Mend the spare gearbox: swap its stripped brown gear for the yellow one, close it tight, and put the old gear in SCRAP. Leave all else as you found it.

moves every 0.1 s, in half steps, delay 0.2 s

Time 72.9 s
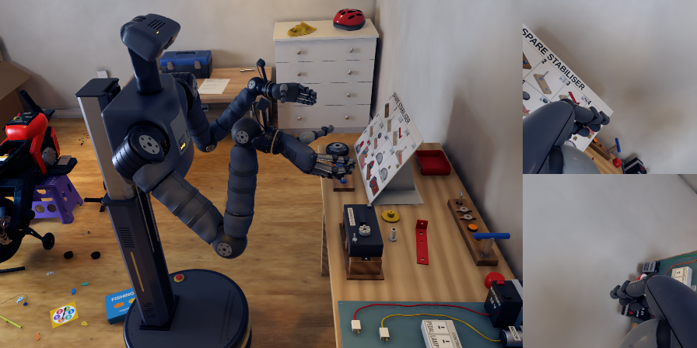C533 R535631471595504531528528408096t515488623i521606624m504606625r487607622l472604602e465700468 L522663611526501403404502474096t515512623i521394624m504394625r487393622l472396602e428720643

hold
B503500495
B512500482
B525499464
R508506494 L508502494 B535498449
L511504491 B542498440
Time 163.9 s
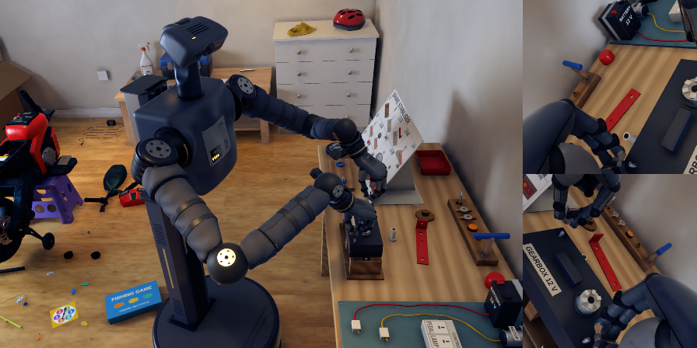C533 R552708484500600500593500536005t515535624i524557625m506554626r490542556l478542551e468678426 L571709522500600500417500555006t515465625i524444626m506444625r490459559l479459553e534692608

hold
hold
R500500500
hold
hold
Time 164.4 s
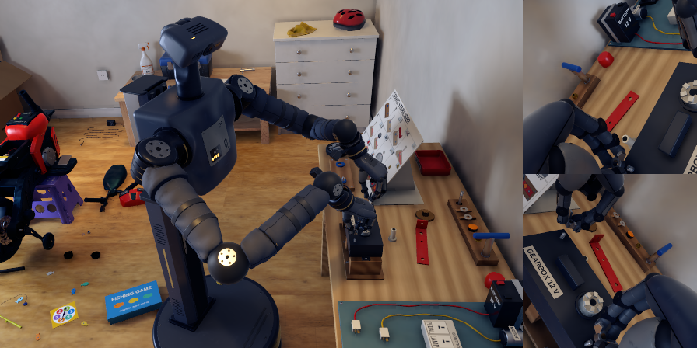C533 R552708484500600500593500536005t515535624i524557625m506554626r490542556l478542551e468679426 L571708522500600500417500556006t515465625i524444625m506444625r490458558l479459553e534692609

hold
hold
L500502500
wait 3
R498506501 L498506501
R496514501 L496512501
R494516500e495502496 L496514499
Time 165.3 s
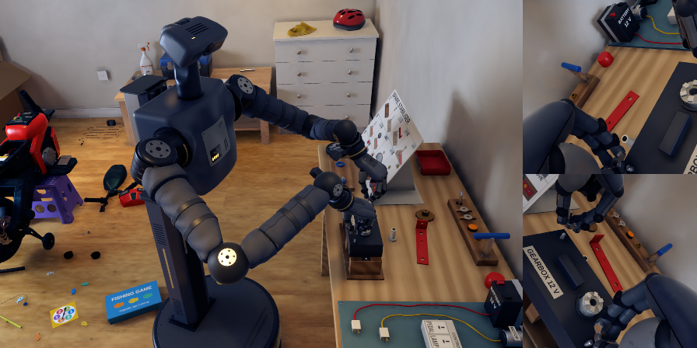C533 R552708484500600500593500536005t515535624i524557625m506554626r490542556l478542551e468679427 L571709522500600500417500556006t515465625i524444625m506444625r490458558l479459553e533692609

R496516501 L496514499
R500512500 L500514500
R502510499 L504512501
R505510497 L506508502
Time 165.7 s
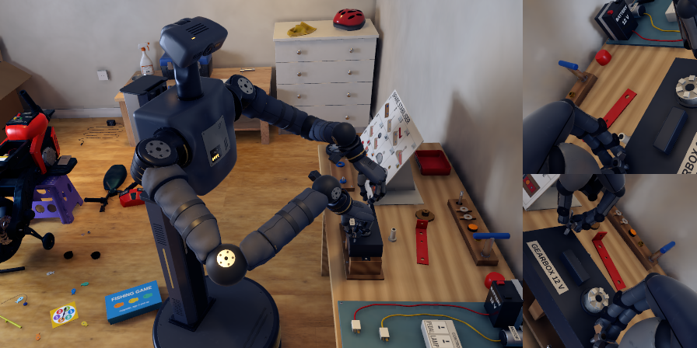C533 R551712484500600500593500537005t515535624i524557625m506554626r490542556l478542551e467680426 L570712522500600500417500556006t515465625i524444625m506444625r490458558l479459553e532693609

R505510497 L506508502
R502508499 L502508501
R500506500 L500508500
R498506501 L498508499t502491497
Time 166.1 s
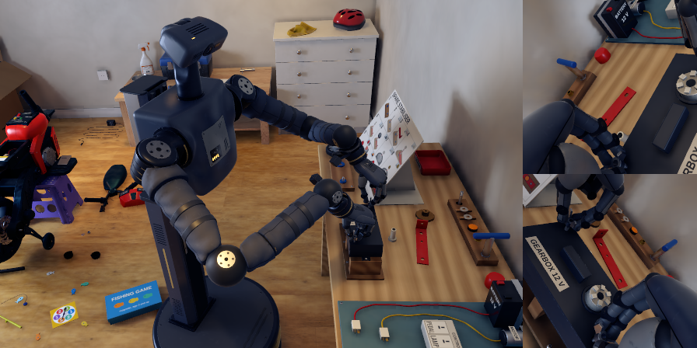C533 R552714483500600500593500537005t515535624i524557625m506554626r490542556l478542551e467680427 L571714522500600500417500556006t515465625i524444625m506444625r490458558l479459553e532694610

R499506502t499509498m499494497r499501500 L500506500
R500504500 Lm500503499
Rt500508498m500495497 Lt501491497i499505498
Rt500507498m500497498r500500501l500500501 Lt501490497i498506498r499499499l500500499
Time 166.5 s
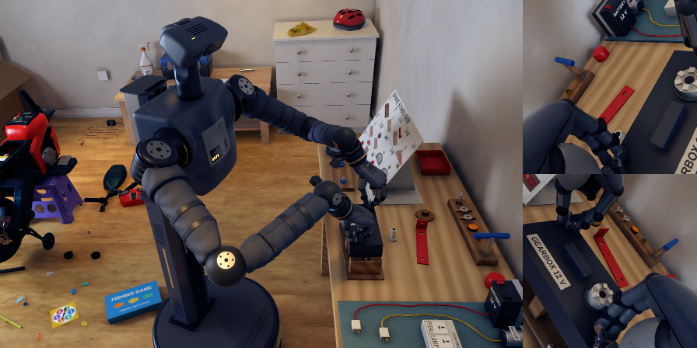C533 R552715483500600500593500536005t515535625i524557625m506554625r490542556l478542551e467681427 L571715522500600500417500556005t515465625i524444625m506445625r490458558l479459553e531694610

Rl501499501
Rt500505499i499496499m500497499 Lt501492498i499504499
Rt500502500i500499500m500499500l500500499 Lt500497499i500502499m500501499r501500500
Rt500499500i500501500m500501500r500500499 Lt500501500i501499500m500499500r501501501l500500501
Rt500498500i500502500m500502500 Lt500502500i500498500m500498500
Rt500497500i500503500m500503500 Lt500503500i500497500m500496500
Rt500496500i500504500m500504500 Lt500504500i500496500m500495500
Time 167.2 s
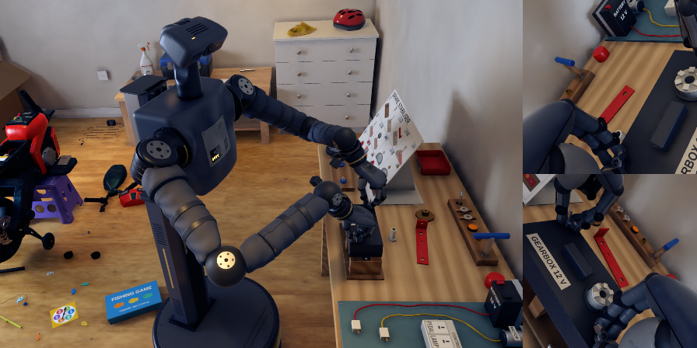C533 R552715483500600500593500536008t515534625i524559626m506556626r490542556l478542551e467681427 L571715522500600500417500556008t515467625i524442626m506444625r491458558l478459553e531694610

Rt500495500i500506500m500509500r500499504l501498502 Lt500505500i500493500m500492500r500501503l500500502
Ri500504500l501498505 Lt500503500i500495500r500501504
Rt500498499m500505500r500499507l501499504 Lr499500504l501502503
Rr500499505l500500503 Lr499500503l501502503
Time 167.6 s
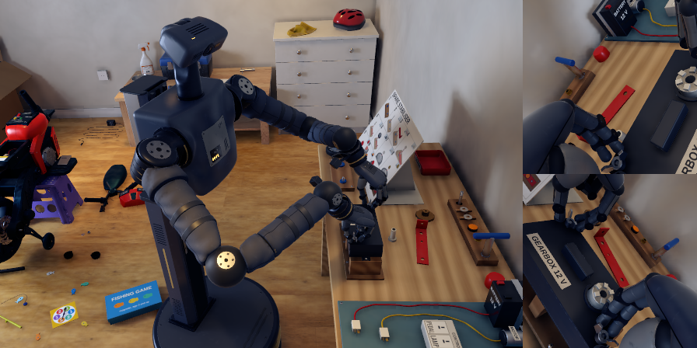C533 R552715483500600500593500537020t515529625i524564626m506564626r490541559l478540553e467681427 L571715522500600500417500556020t515471625i524436626m506436625r491459561l478459554e531694610

Rr500499505l500501503 Ll500500503
Rr500500502 Lr500500502l500500503
R500498500r500500502l500500502 Li499500500r500500502
R500490500 L500492500
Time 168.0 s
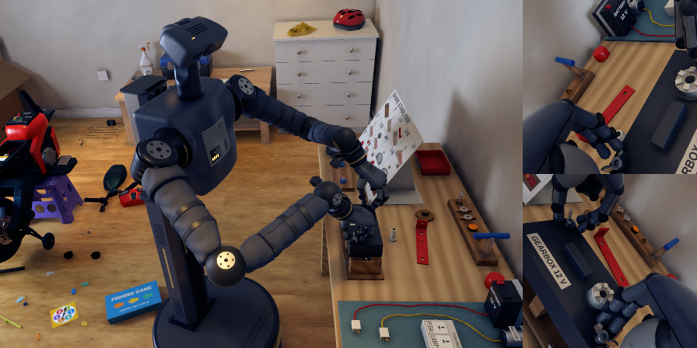C533 R552715483500600500593500536021t515529624i524565626m506565626r490540565l478540557e467681427 L571715522500600500417500556021t515472625i524436626m506435625r490459564l478460558e531694610

R500480500 L500480500
R498470499504500495500l501500501 L498468501495500494500r500501501
R498464499510500486500 L498464501489500488500
R499468498515500477500 L499468504480500483500
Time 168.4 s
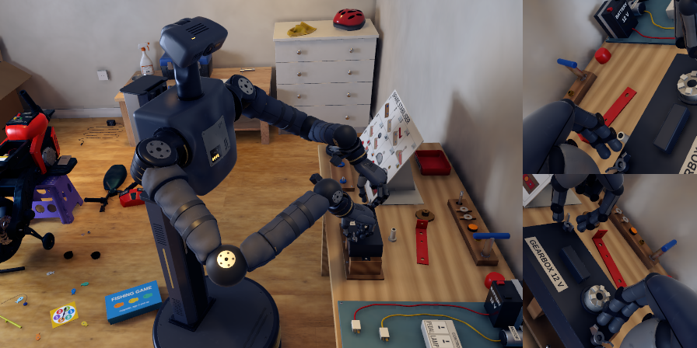C533 R553711483501600501593498536021t515528624i524565626m506565626r490540566l478540558e467680426 L571712522501600498417502556021t515472625i523435626m506435625r490459565l478461559e532693610

R501476496521500473500l500499501 L501476502474500477500
R509490497521500471500 L510490501472500475500
R516504496521500473500 L515502498475500478500
R513506498514500483500 L511506497485500487500
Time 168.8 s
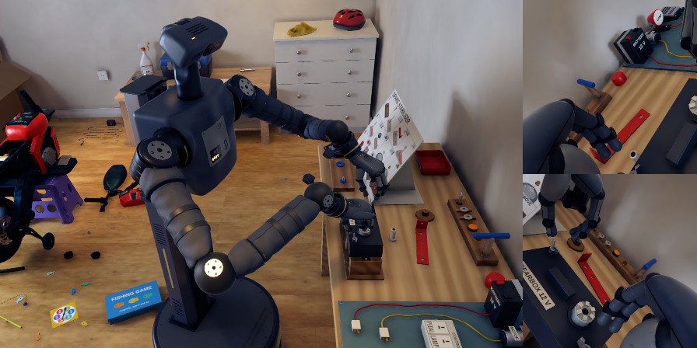C533 R554706483520597515591476535021t515528624i524565626m506565626r490540566l479539559e459684423 L572706522517597481419525553021t515472625i523435625m506435625r490460566l478461559e527695618

hold
hold
hold
Li500499500
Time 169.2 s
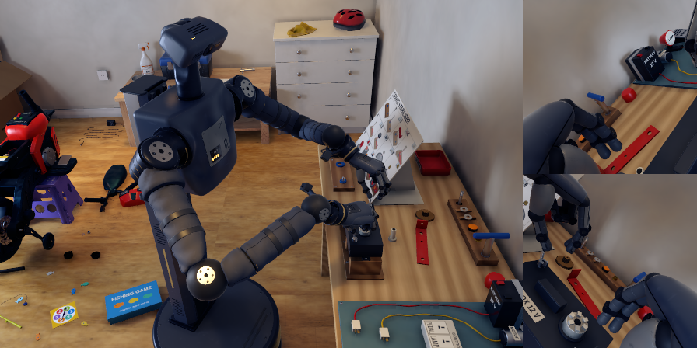C533 R556707483527594521589467533021t515528624i524565626m506565626r490540566l478539559e456687423 L574707521522594475421533551021t515472625i523435625m506435625r490460566l478461559e524697620

Lt515493499i502487501m500495502r500500501
Lt539476491i503463498m501471505r500500517l501502505
Lt549458476i503439485m500439497r497473548l497494529
Lt535446461i502438473m498428481r493421546l487459544
Lt504444455i500461477m497442472r493402516l476425525
Lt491463469l482428500
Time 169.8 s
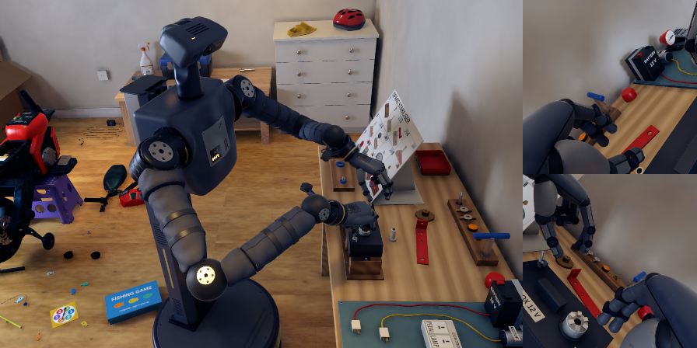C533 R556707483527594521589467533021t515528624i524565626m506565626r490540566l478539559e456687423 L574707521522594475421533551039t561443611i527386620m507391629r488451602l482459578e524697620

Lt491483486i499495494m499493494l494464490
Lt498501501i496508507m500510508r500491492l500489493
Lt497515511i491537524m499550522r501517510l502505504
Lt488529514i491570528m500591501r504570512l507534511
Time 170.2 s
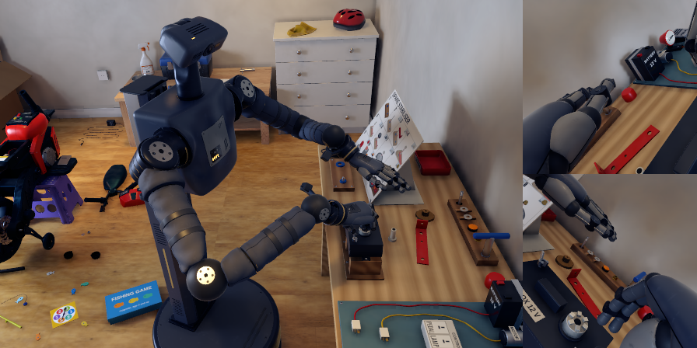C533 R556707483527594521589467533021t515528624i524565626m506565626r490540566l478539559e456687423 L574707521522594475421533551028t560397574i526360600m504350605r483362604l458387593e524697620

Lt476540509i494575516m502589467r507595479l516569493
Lt469543497i499557501m503555453r506574454l517566465
Lt477530494r504530453l506539457
Lt485518494l504509473
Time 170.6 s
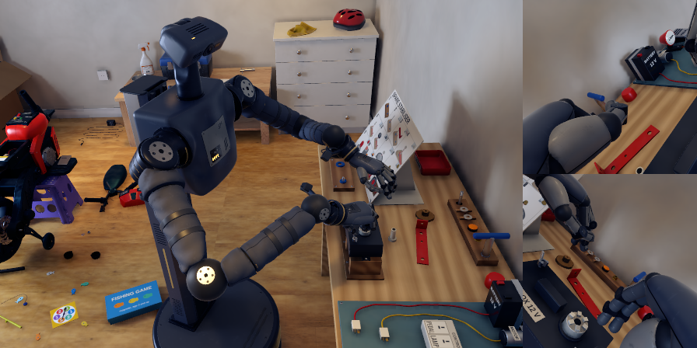C533 R556707483527594521589467533021t515528624i524565626m506565626r490540566l478539559e456687423 L574707521522594475421533551000t542430588i516433629m505449598r488447602l473440598e524697620

Lt494504497i501504499r500500492l504500494
Rt501500500i500501500 Lt496503498i501504499m500500495l502500497
Rt515505500i501513501m500505501r500500501 Li500501500
Rt539524492i502537498m500528505r500500517l500499506 Li500501500
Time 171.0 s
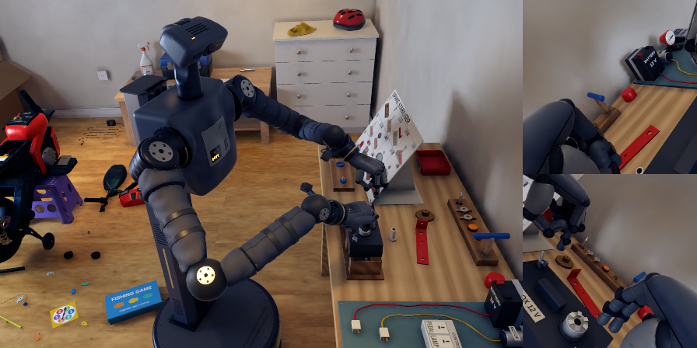C533 R556707483527594521589467533021t515528624i524565626m506565626r490540566l478539559e456687423 L574707521522594475421533551000t523454581i517451625m506456578r490460567l477462562e524697620

Rt549542477i502557487m500561497r496527548l496508530
Rt535555462i501562473m498573481r493578546l487543544
Rt504556456i500537479m498558472r492598516l480578522
Rt489538470i500517487m498530478r496577485l484573497
